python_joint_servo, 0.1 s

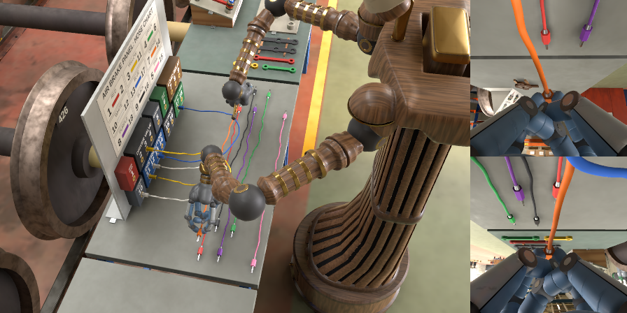R joints 32 90 -121 105 69 -103 121, 625 -307 129, 3 -70 -72, 72 -49 50, 0, tips 0 28 133, -29 2 101, 4 16 174, -15 -5 174. L joints 48 88 -119 108 57 -103 110, 620 441 129, 2 70 -71, -71 -49 -50, 0, tips 0 -28 134, -29 -2 101, 4 -17 174, -15 5 173. Torso joints 436. Base. Camera 221 1337 1705, 17 -62 -77, -98 -22 -4
right.servo_j([0.552, 1.575, -2.106, 1.824, 1.212, -1.795, 2.106])
right.gripper.move(0.000)
right.move_thumb(0.000, 0.028, 0.133)
right.move_index(-0.029, 0.002, 0.101)
right.move_middle(0.004, 0.016, 0.174)
right.move_ring(-0.015, -0.005, 0.174)
left.servo_j([0.841, 1.533, -2.075, 1.880, 1.003, -1.799, 1.912])
left.gripper.move(0.000)
left.move_thumb(0.000, -0.028, 0.134)
left.move_index(-0.029, -0.002, 0.101)
left.move_middle(0.004, -0.017, 0.174)
left.move_ring(-0.015, 0.005, 0.173)
torso.move(0.436)
base.move(0.000, 0.000, 0.000)

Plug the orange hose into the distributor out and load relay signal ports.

right.servo_j([0.606, 1.600, -2.127, 1.974, 1.233, -1.814, 2.189])
right.move_thumb(0.000, 0.035, 0.121)
right.move_index(-0.025, 0.000, 0.114)
right.move_middle(-0.004, 0.003, 0.166)
right.move_ring(-0.004, 0.004, 0.168)
left.servo_j([0.857, 1.583, -2.118, 2.018, 1.060, -1.808, 2.017])
left.move_thumb(0.000, -0.034, 0.121)
left.move_index(-0.025, 0.000, 0.113)
left.move_middle(-0.004, -0.004, 0.167)
left.move_ring(-0.004, -0.004, 0.167)
